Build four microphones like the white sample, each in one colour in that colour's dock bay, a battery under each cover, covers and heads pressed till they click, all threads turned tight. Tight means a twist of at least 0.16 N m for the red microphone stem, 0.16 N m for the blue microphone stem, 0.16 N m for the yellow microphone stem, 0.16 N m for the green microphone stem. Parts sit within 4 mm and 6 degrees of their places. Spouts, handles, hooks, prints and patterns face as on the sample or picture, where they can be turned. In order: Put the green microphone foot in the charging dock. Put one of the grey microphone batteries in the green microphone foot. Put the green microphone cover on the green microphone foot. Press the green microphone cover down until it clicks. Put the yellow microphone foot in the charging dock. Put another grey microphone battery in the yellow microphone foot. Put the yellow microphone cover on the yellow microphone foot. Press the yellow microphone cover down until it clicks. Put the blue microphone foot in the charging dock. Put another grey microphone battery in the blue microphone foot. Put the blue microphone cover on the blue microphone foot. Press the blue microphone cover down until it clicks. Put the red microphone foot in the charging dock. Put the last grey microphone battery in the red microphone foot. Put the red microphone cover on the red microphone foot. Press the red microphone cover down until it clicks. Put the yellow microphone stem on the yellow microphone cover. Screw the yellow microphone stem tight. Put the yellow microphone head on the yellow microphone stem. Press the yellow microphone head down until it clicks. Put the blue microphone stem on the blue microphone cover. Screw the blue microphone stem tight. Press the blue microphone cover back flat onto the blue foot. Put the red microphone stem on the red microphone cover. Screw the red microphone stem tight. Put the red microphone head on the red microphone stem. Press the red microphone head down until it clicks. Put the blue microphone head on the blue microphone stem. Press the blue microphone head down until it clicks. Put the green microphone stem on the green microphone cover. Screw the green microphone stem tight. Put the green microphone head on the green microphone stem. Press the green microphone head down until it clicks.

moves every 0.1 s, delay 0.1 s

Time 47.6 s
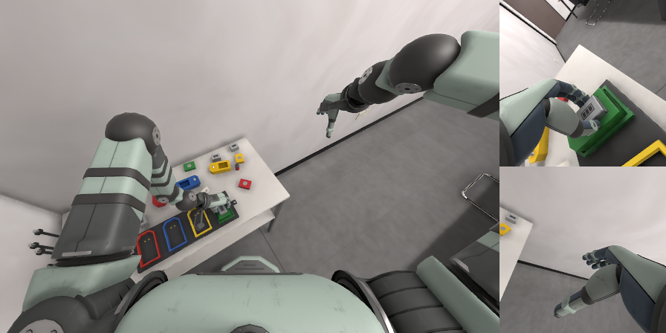C556 R554586346500600500499500600081t513490603i518589604m503590605r489590602e596523269 L469675312500600499414500450032t512484604i520440605m505440605r492464547e440562309 E500556

L484479517500486500500t500505500i500495500m500495500
L473483530500479500500t500507501i500491500m500492500r500501504
L465490541500473500500t500509500i500489500m500490500
L462496545500471500500t500509500i500490500m500490500r500500505
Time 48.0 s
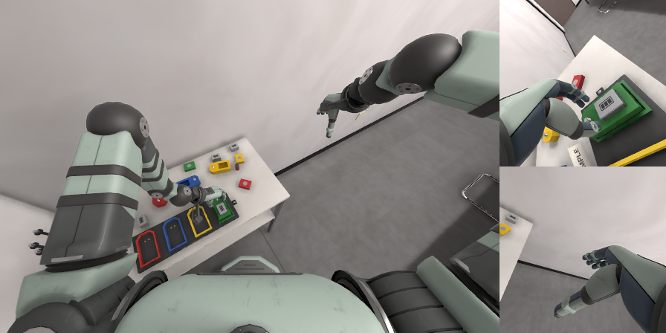C556 R554586346500600500499500600081t513490603i518589604m503590605r489590602e596523269 L463668319501600499424500435039t512487604i520435605m505435605r492464547e437554307 E500556

L461499547501470500500r500501505
L461501547501471501500r500501504
L461502546500471501500r500501503
L461502546500470500500
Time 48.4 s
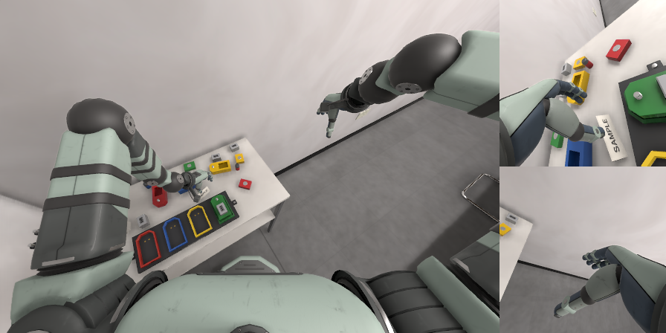C556 R554586346500600500499500600081t513490603i518589604m503590605r489590602e596523268 L448668338500600500457500410057t512495604i520426605m506426605r492466554e433552306 E500556

L462502546500470500500
L461503546500470500500
L462505545500471500500
L464507543501472501500
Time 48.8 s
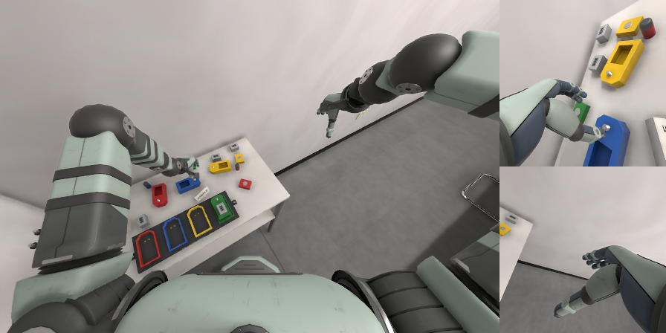C556 R554586346500600500499500600081t513490603i518589604m503590605r489590602e596523268 L432669358500600499498499400058t512496604i520426605m506425605r492466555e431556307 E500556

L471511534501476501500
L480514523500481500500
L490510511500489500500
hold
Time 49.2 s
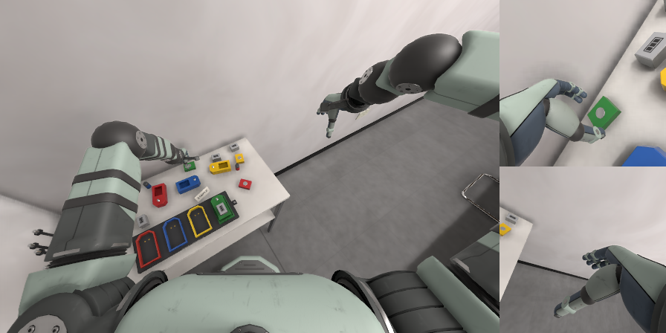C556 R554586346500600500499500600081t513490603i518589604m503590605r489590602e596523268 L419674373500600499532499405058t512496604i520426605m506425605r492466555e431568308 E500556

hold
hold
hold
hold
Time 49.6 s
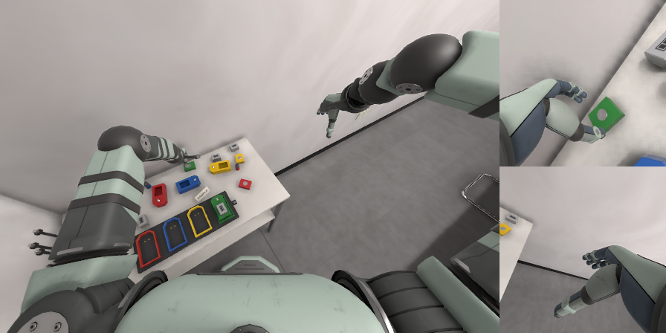C556 R554586345500600500499500600081t513490603i518589604m503590605r489590602e596523268 L418675374500600499535499406058t512496604i520426605m506425605r492466555e431570309 E500556

hold
L501500499
hold
hold
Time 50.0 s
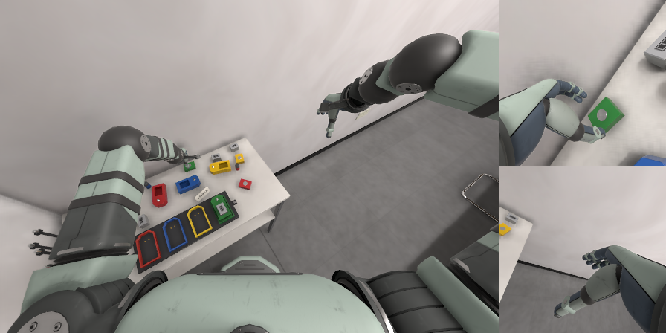C556 R554586346500600500499500600081t513490603i518589604m503590605r489590602e596523268 L419675374500600499535499406058t512496604i520426605m506425605r492466555e431570309 E500556

L500499499
hold
L500504499
L500513499
L500520498
L500523498
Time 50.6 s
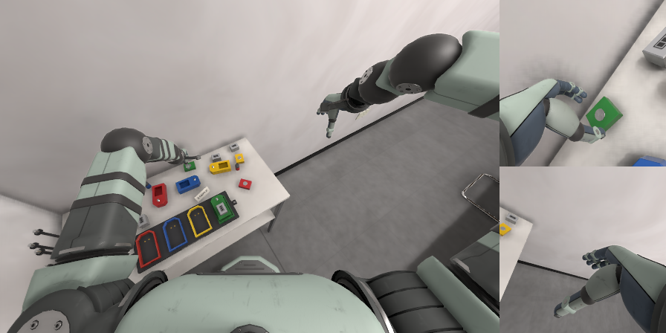C556 R554586346500600500499500600081t513490603i518589604m503590605r489590602e596523268 L419677374500600499535499406058t512496604i520426605m506425605r492466555e432572309 E500556

L500518499
hold
hold
hold
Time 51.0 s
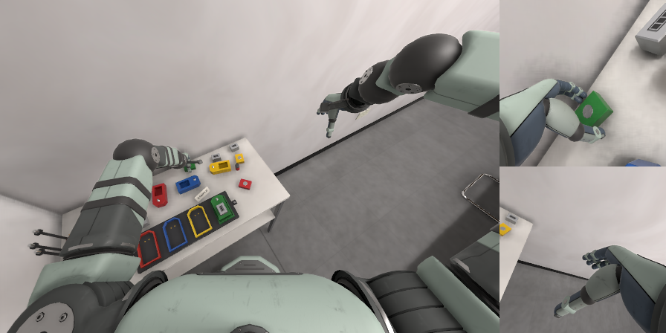C556 R554586346500600500499500600081t513490603i518589604m503590605r489590602e596523268 L419685374500600499535499406058t512496604i520426605m506425605r492466555e432580308 E500556

hold
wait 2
L499499499
hold
hold
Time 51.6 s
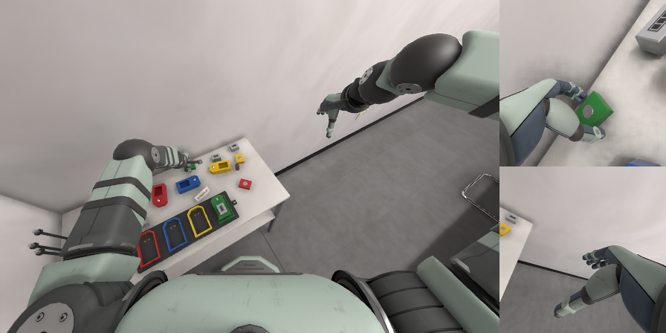C556 R554586346500600500499500600081t513490603i518589604m503590605r489590602e596523268 L419685374500600499535499406058t512496604i520426605m506425605r492466555e432580308 E500556

hold
Lt500496500i500503500m500504500
Lt500494500i500504500m500505500
Li500504500m500505500
Lt500495500i500505500m500505500
Lt500495500i500505500m500505500
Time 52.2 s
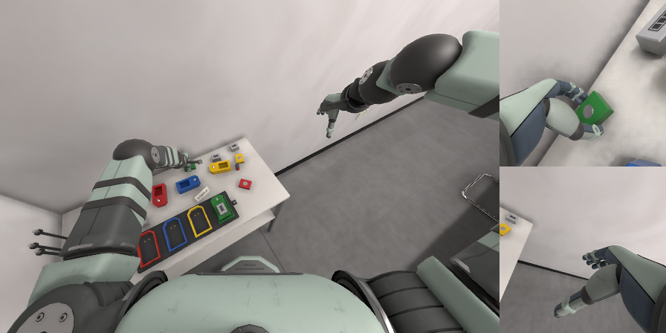C556 R554586346500600500499500600081t513490603i518589604m503590605r489590602e596523268 L419685374500600499535499406049t512491604i520429605m505430605r492466555e432580308 E500556

Li500505500m500505500
Lt500496500i500505500m500505500
Lt500501500i500505500m500500499
Lt501496500i500502500m500502500
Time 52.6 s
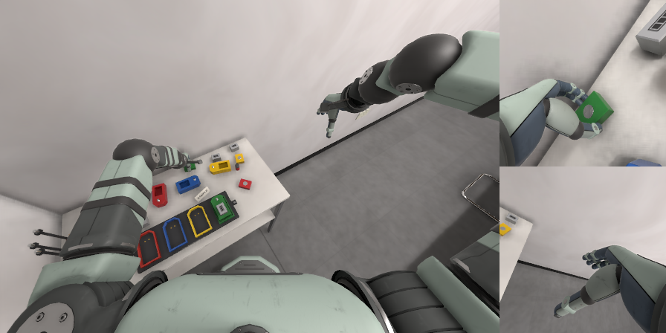C556 R554586346500600500499500600081t513490603i518589604m503590605r489590602e596523268 L419685374500600499535499406042t512489604i520434606m505435606r492466555e432580308 E500556

Lt501485498i499505499m500506498r500500499
Lt502475495i499509498m499511497r500500497
Lt502473494i499512498m499512497
L500494498500501500500t502474493i499514497m499514496
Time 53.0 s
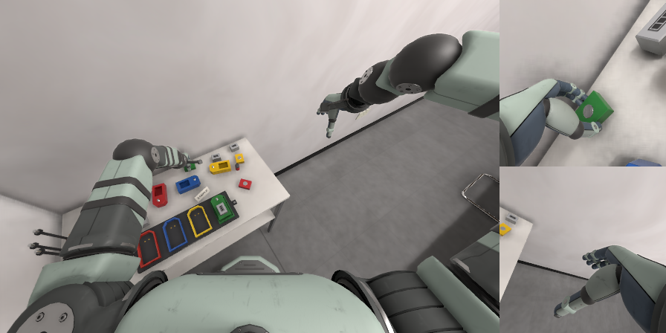C556 R554586346500600500499500600081t513490603i518589604m503590605r489590602e596523268 L419685374500600499535499406039t513487604i520435605m505435605r492466553e432580308 E500556

L500485498500503500500r500500498
L502472496500508500500m500514496r500500498
L506460491500515500500r500500498
L514456481500521500500
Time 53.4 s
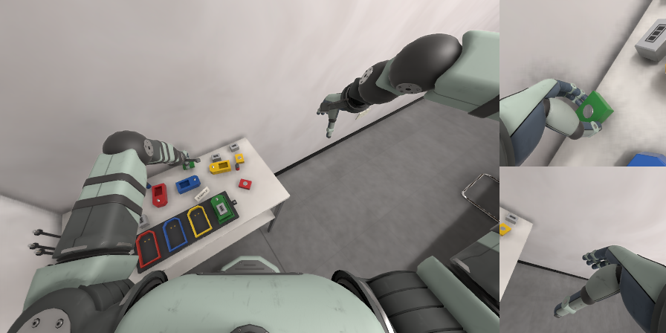C557 R554586345500600500499500600081t513490603i518589604m503590605r489590602e596523268 L419677373500600499528499404039t513486604i520435605m505436605r492466551e431573308 E500556

L523461470500525500500r500500498
L531473461500526500500
L536484456500526499500
L538493454500526499500r500499498
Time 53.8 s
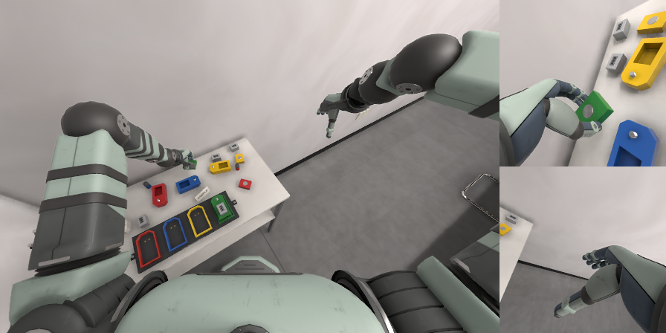C556 R554586346500600500499500600081t513490603i518589604m503590605r489590602e596523268 L429663360499600500493500400039t513487604i520436605m505436605r492466549e430554306 E500556

L538498454499526500500
L538501453499527500500
L537502453500527500500
L537502453500526499500t501474493r500499499
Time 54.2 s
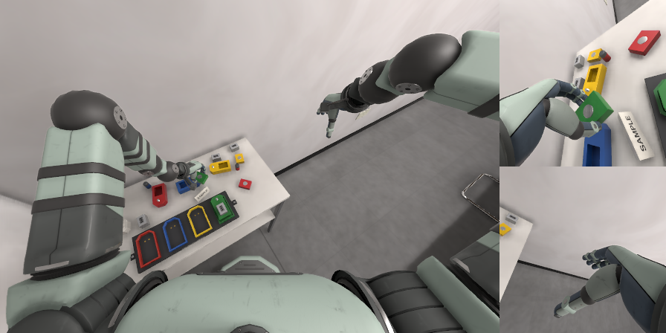C556 R554586346500600500499500600081t513490603i518589604m503590605r489590602e596523268 L445662341500600500457499410039t513487604i520436605m505436605r492465547e433548304 E500556

L537502453500526499500
L537504454500526500500
L537506455500526500500
L532509460499523500500
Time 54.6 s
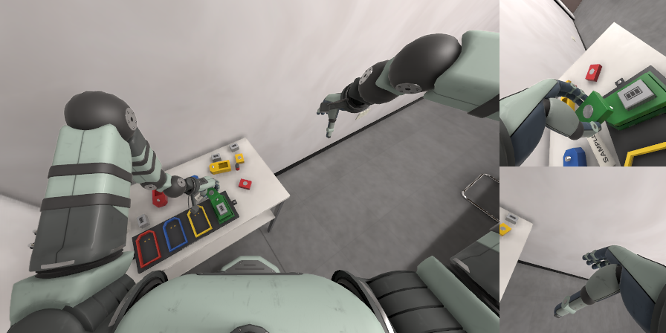C556 R554586346500600500499500600081t513490603i518589604m503590605r489590602e596523269 L461663322500600500427500432038t512486604i520436605m505436605r492464546e436548306 E500556

L524513470499519500500
L514512481500513500500
hold
L500501497500501499500
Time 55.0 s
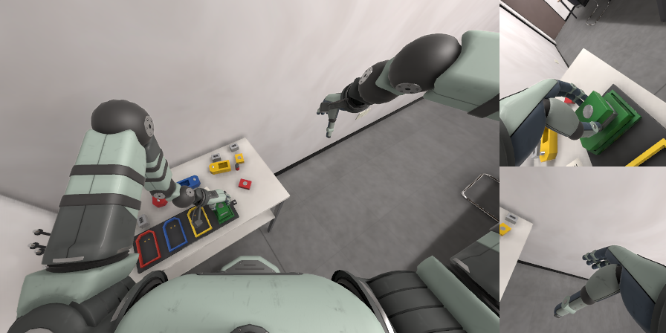C556 R554586346500600500499500600081t513490603i518589604m503590605r489590602e596523268 L469668312500600500413499451038t512486604i520436605m505436605r492464546e441554308 E500556

L499500499
hold
L499501500
L498504500502499499500
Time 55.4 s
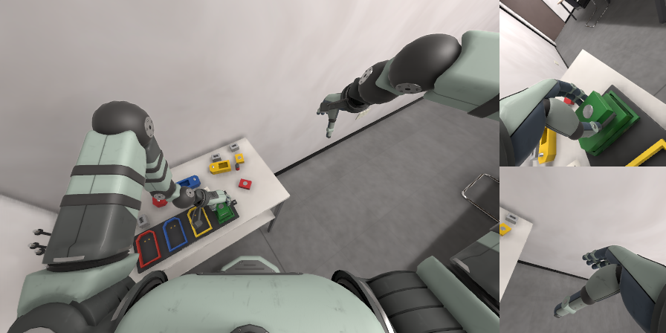C556 R554586346500600500499500600081t513490603i518589604m503590605r489590602e596523269 L469668311500600499413500451038t512486604i520436605m505436605r492464546e441554308 E500556

L497507500
L498507499
L499507499
L500507499
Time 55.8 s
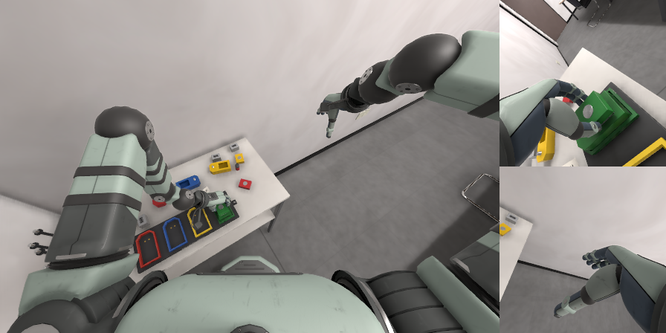C556 R554586346500600500499500600081t513490603i518589604m503590605r489590602e596523268 L469671312501600501413502450038t512486604i520436605m505436605r492464546e439558308 E500556

L500508499
L500506499
L499504499
L499503499
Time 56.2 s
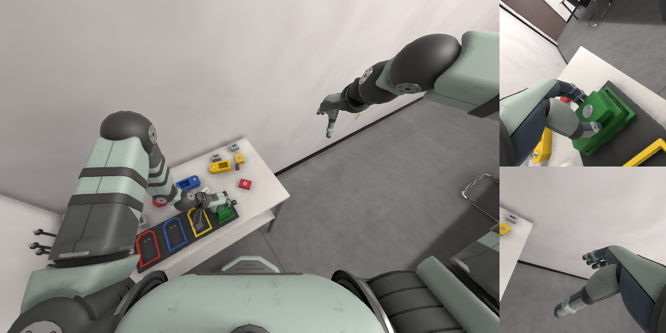C556 R554586346500600500499500600081t513490603i518589604m503590605r489590602e596523269 L469673312501600501413502450038t512487604i520436605m505436605r492464546e439561309 E500556

hold
L499503499500500500500
hold
Lt501486498i499506499m500507498
Lt500499500i500499500m500500501
Lt500501500m500499500
Li500499500
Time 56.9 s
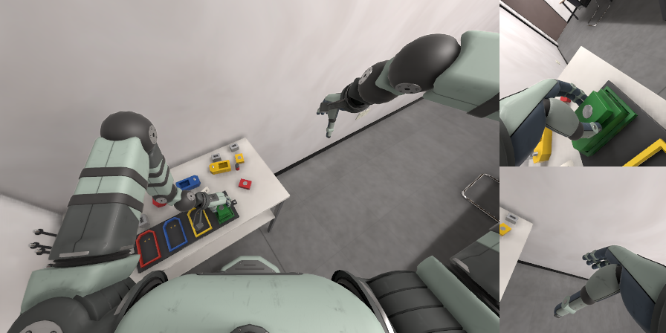C556 R554586346500600500499500600081t513490603i518589604m503590605r489590602e596523269 L469673312501600501413502450040t511488604i520435605m505435605r492464546e439561309 E500556

Lt500501500i500499500m500499500
Li500499500m500499500
Lt500505500i500495500m500495500
Lt501505500i500494500m500494500r500501504
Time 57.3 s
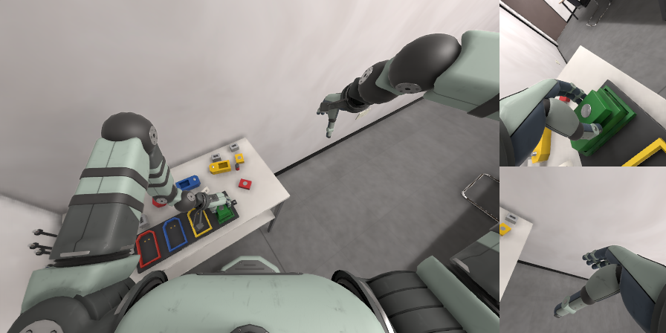C556 R554586346500600500499500600081t513490603i518589604m503590605r489590602e596523268 L469674312501600501413502450043t511489604i520434605m505433605r492464546e439561309 E500556

Lt501503500i500496500m500496500r500503505
Lr500503506
L500497499r500501505
L499493499499500501500r500499504
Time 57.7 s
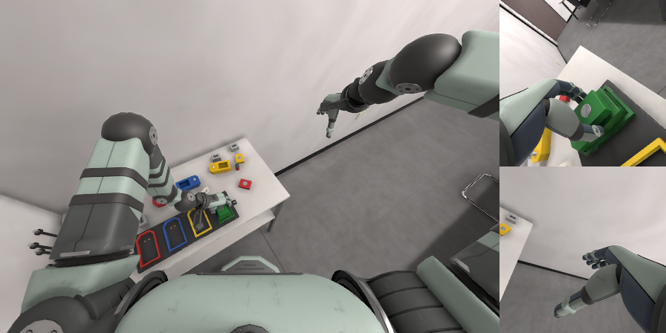C556 R554586346500600500499500600081t513490603i518589604m503590605r489590602e596523268 L469674312501600501413502450052t512493604i520429605m505429605r492467551e439562309 E500556

L499488499498500502500r500499503
L499486498
L495488496t500499500
L487492492
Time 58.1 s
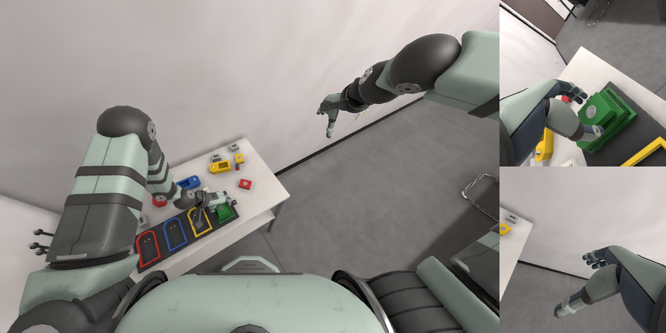C556 R554586346500600500499500600081t513490603i518589604m503590605r489590602e596523268 L469670312500600499413499450052t512493604i520429605m505429605r492466555e440557308 E500556

L483497490
L483502490
L488507492
L494509496
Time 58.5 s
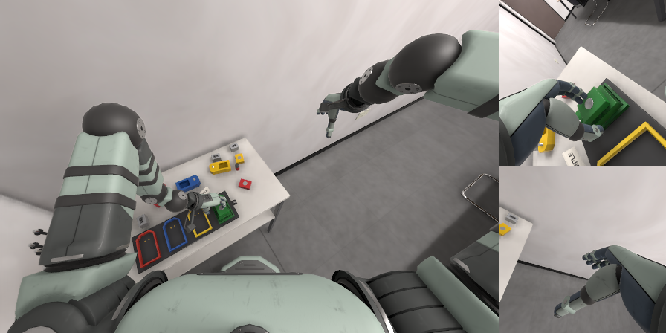C556 R554586346500600500499500600081t513490603i518589604m503590605r489590602e596523269 L463669309500600499413499450051t512492604i520429605m505429605r492466555e435556308 E500556

L499510498
L499512499
L498515499
L497517499i500498501
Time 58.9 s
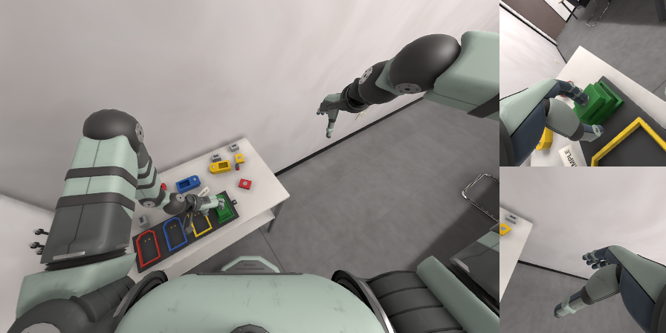C556 R554586346500600500499500600081t513490603i518589604m503590605r489590602e596523269 L462671309501600500413501450049t512492604i520431604m505431604r492466555e433559309 E500556

L497518498m500497502
Li500496502m500495502
Li501495502m500494503
Li501494502m500493503
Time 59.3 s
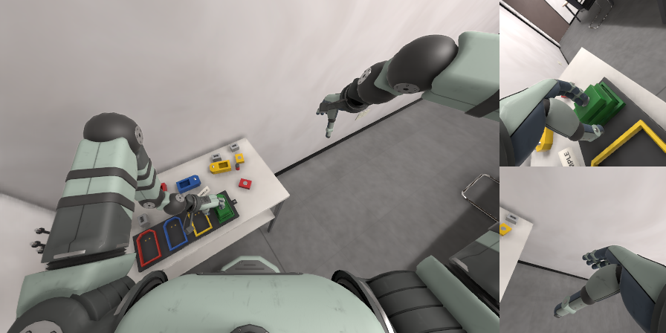C556 R554586347500600500499500600081t513490603i518589604m503590605r489590602e596523271 L463671310504600502414505450047t512492604i520433604m505433604r492466555e432561310 E500556

Li501492502m500492503
L495516497t500502500i501490502m500489503
L496512498t500505500i501485501m500484502
L497508498t500509500i501480499m500479501
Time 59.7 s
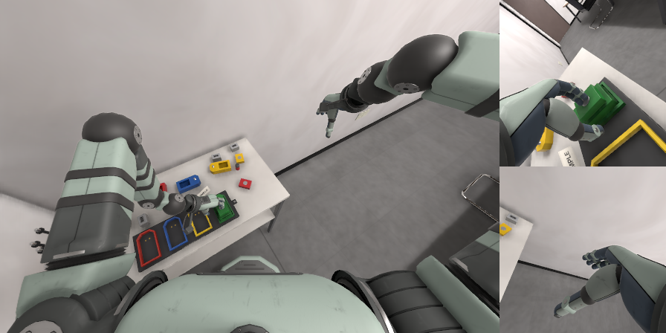C556 R554586347500600500499500600081t513490603i518589604m503590605r489590602e596523271 L462671310505600502414505450049t512493604i520431605m505431605r492466555e431561310 E500556

L498504499t500509500i501478498m500477500
L500498501498499504500m500480500
L501490504498496503500i499500500m499480500
L501484514499489502500i499508501m499495499
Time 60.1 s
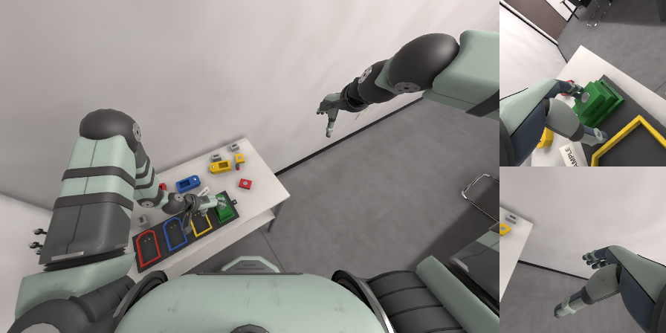C556 R554586346500600500499500600081t513490603i518589604m503590605r489590602e596523269 L462670308501600500414501449080t512502604i521409604m506410605r492466555e433558308 E500556

L500483530500480501500i499509501m500509500
L499489543500474501500m500512500
L498495552500470501500m500510500
L498500557500468500500
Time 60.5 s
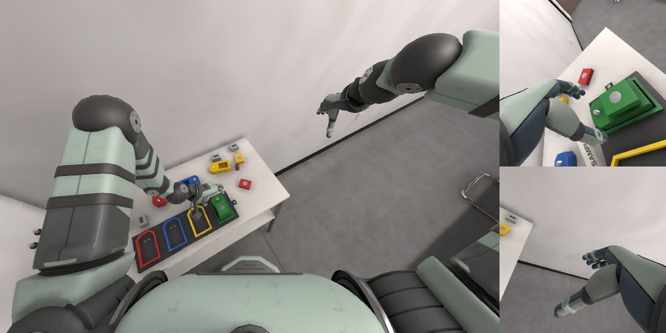C556 R554585346500600500499500600081t513490603i518589604m503590605r489590602e596523269 L461665322499600499432499426073t512503604i520419605m505416605r492466555e437551307 E500556

L498502558500468500500
L498503557500468500500
L498504556500467500500
L498506555501467500500
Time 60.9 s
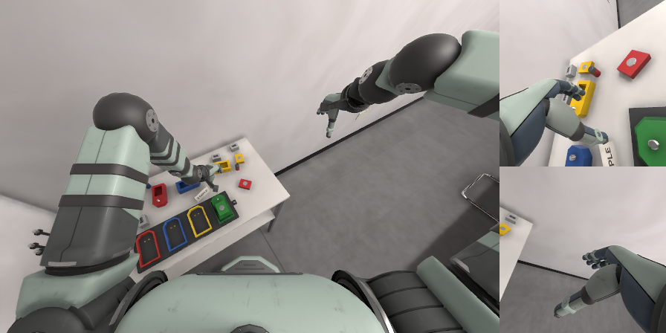C556 R554586346500600500499500600081t513490603i518589604m503590605r489590602e596523268 L460666346499600499471499404071t512503604i520419605m505419605r492466555e445550306 E500556

L498508555501468500500
L498511547500472500500
L498515535500477500500
L498514520500484500500
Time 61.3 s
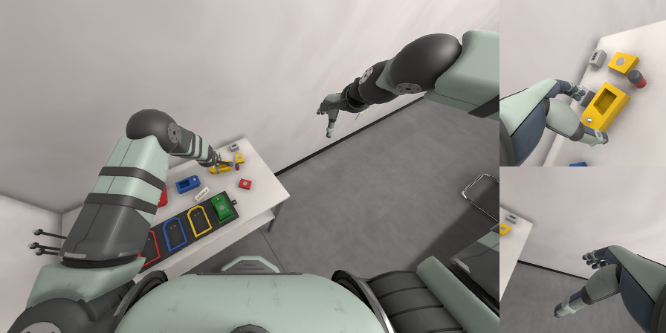C556 R554586346500600500499500600081t513490603i518589604m503590605r489590602e596523268 L460670368500600499513499401071t512503604i520419605m505419605r492466555e452559309 E500556

hold
hold
hold
hold
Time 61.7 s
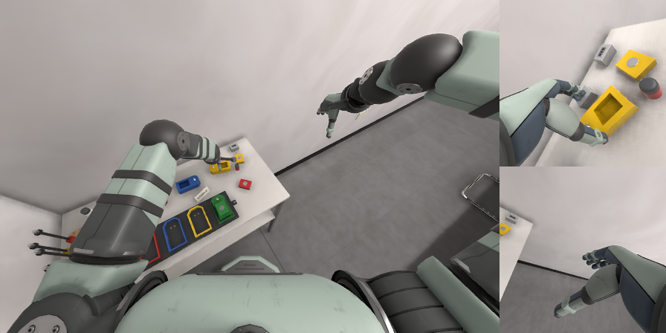C556 R554586345500600500499500600081t513490603i518589604m503590605r489590602e596523268 L460673371500600499523499403071t512503604i520419605m505419605r492466555e454566309 E500556

L499500499
hold
L499501499
hold
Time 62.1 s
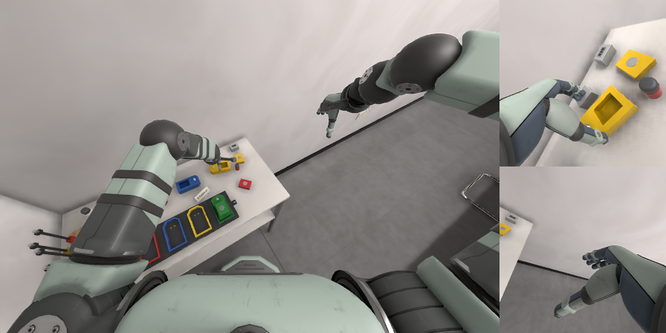C556 R554586346500600500499500600081t513490603i518589604m503590605r489590602e596523268 L460673371500600499523499403071t512503604i520419605m505419605r492466555e454566309 E500556

hold
hold
L499509499500499500500
L498518499
L499524498
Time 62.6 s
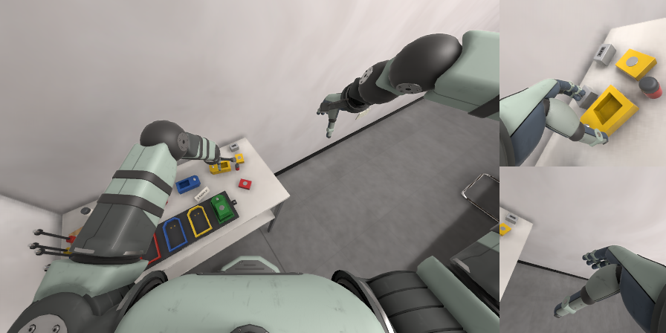C556 R554586346500600500499500600081t513490603i518589604m503590605r489590602e596523268 L460674372500600499523499403071t512503604i520419605m505419605r492466555e454568309 E500556

L499521499501500500500
L499513499
L499504499
hold
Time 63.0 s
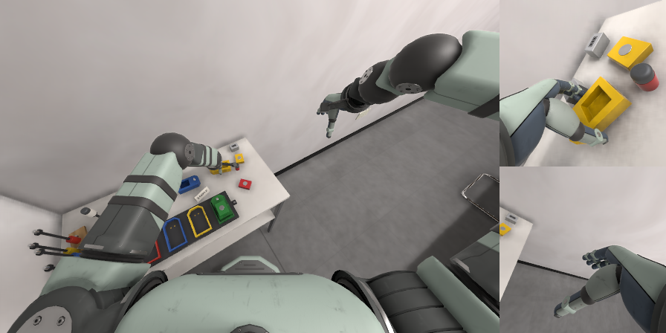C556 R554586346500600500499500600081t513490603i518589604m503590605r489590602e596523268 L460683371500600499524499403071t512503604i520419605m505419605r492466555e454576309 E500556

hold
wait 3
L499498499
hold
hold
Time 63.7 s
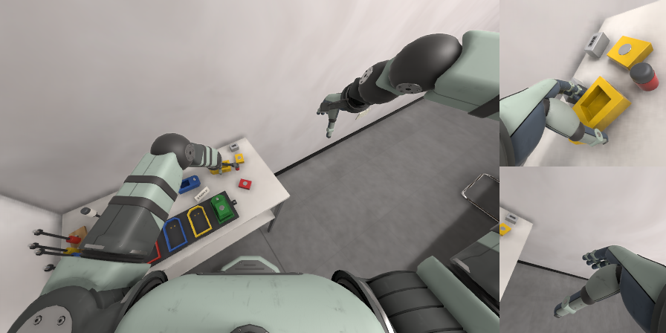C556 R554586346500600500499500600081t513490603i518589604m503590605r489590602e596523268 L460683371500600499524500403071t512503604i520419605m505419605r492466555e454576309 E500556

hold
Lt500496500i500505500m500504500
Lt500494500i500507500m500506500
hold
Lt500494500i500507500m500505500
Lt500494500i500507500m500505500
